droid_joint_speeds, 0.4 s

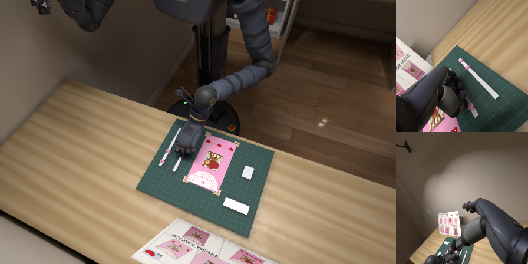R joints 38 23 -1 129 76 -75 58, 450 -72 487, -9 93 -35, 94 20 28, 96, tips 15 -12 123, 21 106 124, 4 106 125, -13 107 122, -28 104 102. L joints -10 21 -3 118 13 -69 13, 439 264 15, 0 -1 -100, -100 1 0, 2, tips 17 -34 106, 18 -58 108, 7 -44 71, -10 -40 62, -21 -39 56. Torso joints 773. Camera 758 584 813, -42 -34 -84, -58 81 -4

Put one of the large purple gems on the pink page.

[0.00, 0.00, 0.00, 0.00, 0.00, 0.00, 0.00, 0.00, 0.000, 0.000, 0.000, 0.000, 0.000, 0.000, 0.000, 0.000, 0.000, 0.000, 0.000, 0.000, 0.000, 0.000, 0.000, -0.02, 0.04, 0.05, 0.08, 0.06, -0.06, 0.00, 1.00, 0.000, 0.000, 0.000, 0.000, 0.000, 0.000, 0.000, 0.000, -0.010, 0.000, -0.001, -0.008, -0.002, 0.000, -0.006, 0.000]
